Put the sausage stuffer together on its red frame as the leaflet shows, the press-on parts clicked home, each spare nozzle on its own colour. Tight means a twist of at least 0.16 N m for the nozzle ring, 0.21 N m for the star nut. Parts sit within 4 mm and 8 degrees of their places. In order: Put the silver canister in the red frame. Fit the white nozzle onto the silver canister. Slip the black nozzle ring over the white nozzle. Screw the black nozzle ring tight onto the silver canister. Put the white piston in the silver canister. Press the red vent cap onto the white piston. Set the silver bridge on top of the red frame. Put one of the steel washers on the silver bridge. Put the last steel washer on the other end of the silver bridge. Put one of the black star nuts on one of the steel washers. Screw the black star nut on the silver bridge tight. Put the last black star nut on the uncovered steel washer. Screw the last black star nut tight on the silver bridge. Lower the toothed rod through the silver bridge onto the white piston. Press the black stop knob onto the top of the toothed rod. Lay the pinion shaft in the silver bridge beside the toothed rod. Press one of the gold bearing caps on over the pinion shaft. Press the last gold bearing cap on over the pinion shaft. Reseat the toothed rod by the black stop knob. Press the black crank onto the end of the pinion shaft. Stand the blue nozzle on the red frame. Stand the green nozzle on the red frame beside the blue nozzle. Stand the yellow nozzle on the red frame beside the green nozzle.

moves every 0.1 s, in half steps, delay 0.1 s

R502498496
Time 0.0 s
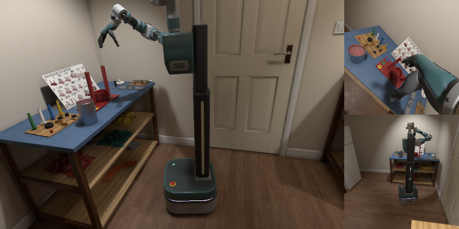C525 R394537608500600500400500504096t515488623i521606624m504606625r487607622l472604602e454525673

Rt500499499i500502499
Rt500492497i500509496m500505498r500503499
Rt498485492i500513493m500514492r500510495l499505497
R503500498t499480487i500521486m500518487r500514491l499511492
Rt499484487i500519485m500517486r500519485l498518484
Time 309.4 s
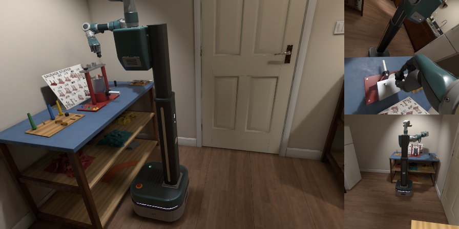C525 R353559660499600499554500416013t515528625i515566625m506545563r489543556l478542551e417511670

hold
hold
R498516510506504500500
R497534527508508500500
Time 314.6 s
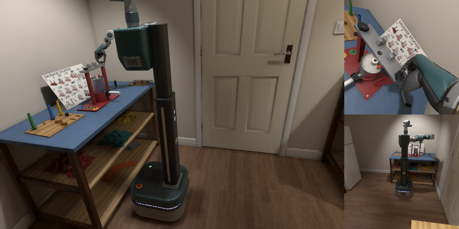C525 R353572669498600500400498494012t515528625i515566625m506545563r489543556l478542551e459520681

R503500497501586499500
R503500497501590499500
R503500497501598499500
R503500497500606500500e420460489
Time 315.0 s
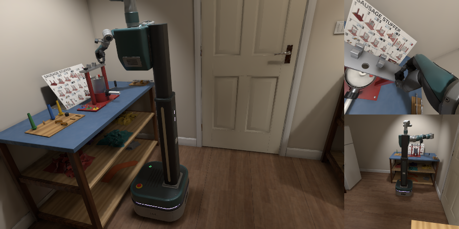C525 R353573668499600500416499554012t516528625i515566625m506545563r489543556l478542551e456519681

R502500496501610501500
R501498499501610499500
R501500499501610499500e397474469
R501500499501606499500
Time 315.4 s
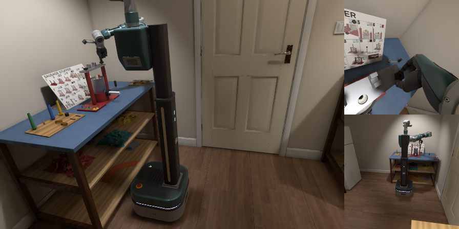C525 R353573668499600500479500598013t516527625i515565625m506545563r489543556l478542551e437511678

R503498497500592500500t501522493i503480493
R503498497499570499500t501515496i502487496
R503498497499538499500t501504499i501497499
Rt501500500i500501500
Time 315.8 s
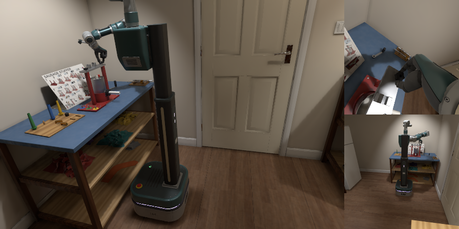C525 R353573668500600500538500593013t515527625i515565625m506545563r489543556l478542551e422510672

R503498497500498500500t502499500i500502500
R501500499500488500500t501499500i500502500e506492500
R500500497500464500500t501499500i500503500
R500498497500436500500t500494499i500506500m500499503r500499502l500499501
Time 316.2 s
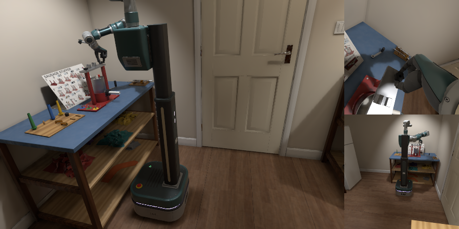C525 R353573668500600500533500594017t516524625i516567625m506545563r489543556l478542551e421509672

R501498499499410501500m500499507r500498506l501497503
R501498499499396501500t499496500m500498507r500499504l500499504e596518535
R501498499500390500500t499500500m500500506r500499503l501499503
R500498497500390500500i499501500m500500505r500499505l500501504
